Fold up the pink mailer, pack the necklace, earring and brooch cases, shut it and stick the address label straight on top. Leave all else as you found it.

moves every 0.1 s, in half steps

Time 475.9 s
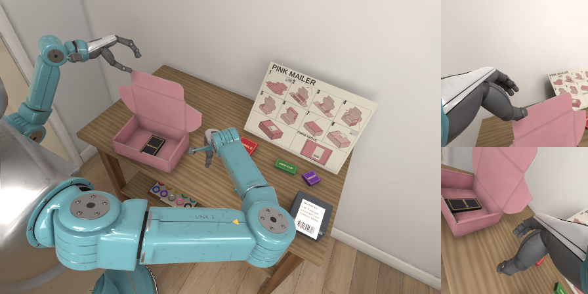C550 R504679393487599503500497600078t515501624i521593625m504594625e530620300 L437628446574567505462547420043t515482625i521424626m504424625e356664396

R562498472497538503500
R561500470497538503500
R561498470499538504500
R563500470499536504500
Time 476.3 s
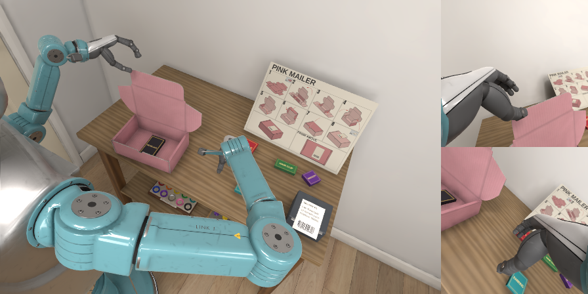C550 R517678387485599506528498596078t515501624i521593625m504594625e530618291 L437628446574567505462547420043t515482625i521424626m504424625e356664396

R565506469499532504500
R568512468499528502500
R575526464498518501500
R575538464
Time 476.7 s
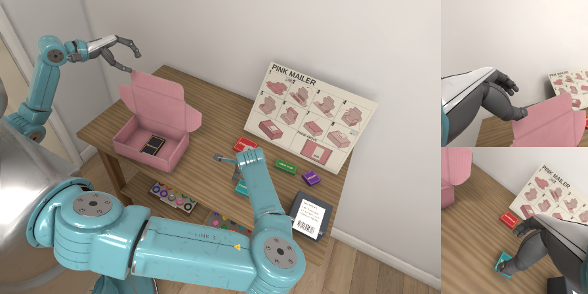C550 R532682380484598507544500590078t515501624i521593625m504594625e530617285 L437628446574567505462547420043t515482625i521424626m504424625e356664396

R550528477500502500500
R519512491
hold
hold
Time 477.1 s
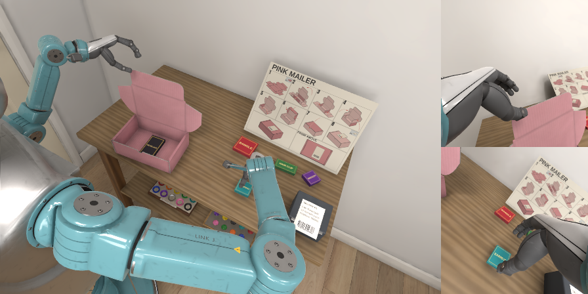C550 R537685378484598508544500590078t515501624i521593625m504594625e529617283 L437628446574568505462547420043t515482625i521424626m504424625e356664396

hold
hold
R500534500e500506508
R501568498e499516516
R501578496
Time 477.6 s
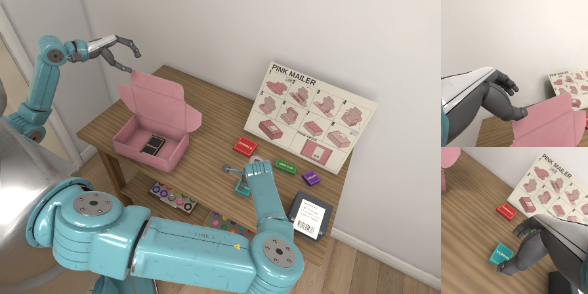C550 R537692378484598508544500590078t515501624i521593625m504594625e529619285 L437628446574568505462547420043t515482625i521424626m504424625e356664396

R501568498t500503500i500497500m500497500
R501552498t500509500i500492500m500492500
R500538500t500512500i500488500m500488500
R500520500t500512500i500488500m500488500
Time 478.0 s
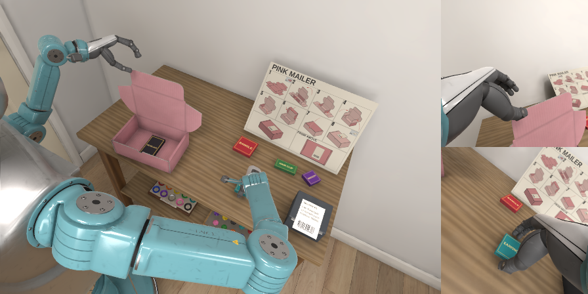C550 R537704378484598508544500590064t516508624i521586625m504587626e529623288 L437628446574568505462547420043t515482625i521424626m504424625e357664396

Rt500511500i500488500m500488500
Rt500502500i500499500m500499500
Rt500507499i500497499m500500499
R502500501t500514498i500494499m500499499
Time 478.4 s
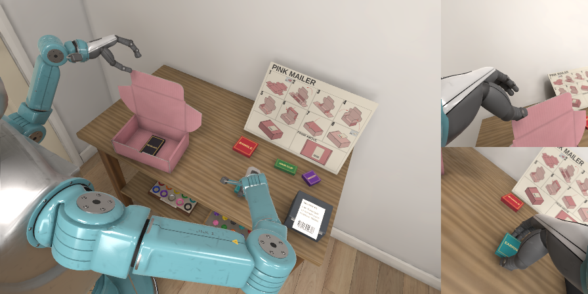C550 R537704378484598508544500590053t516513624i521580625m504581626e529624288 L437628446574568505462547420043t515482625i521424626m504424625e356664396

Rt501515498i500491499m500496499
Rt501515498i500488499m500493499
Rt501515498m500492499
hold
hold
